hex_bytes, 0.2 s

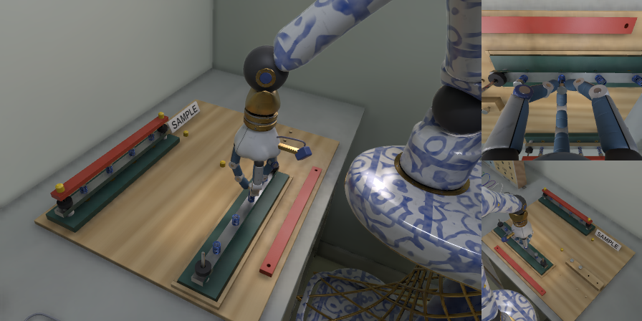R 54 471 535, -1 100 0, -82 0 -57, 11, tips 0 -14 146, 12 7 146, -11 6 147. Base. Camera 564, 4 61 79, 100 -6 0

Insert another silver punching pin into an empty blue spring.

7F57FD833800800800FFF800800800800800800800800800800800800
